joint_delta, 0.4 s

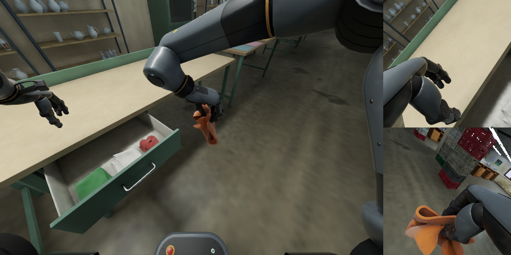R joints 134 31 -119 85 -66 105 -33, 490 -61 945, 9 -18 -98, 0 -98 18, 7, tips 11 33 124, 24 53 126, 6 59 125, -13 54 121. L joints 127 125 -118 109 -101 69 -146, 478 471 939, 0 1 -100, -89 -45 -1, 54, tips 17 -11 124, 27 -82 125, 6 -82 125, -16 -82 121. Torso joints 479. Base. Head 0 45. Camera 131 1 1237, 71 0 -71, 0 -100 0

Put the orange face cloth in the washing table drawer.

R500501500501499500500493t510540481i498477489m500488495r500496499 L500500501500500501500499t500500500i500500500m500499500r500500501 B499500648
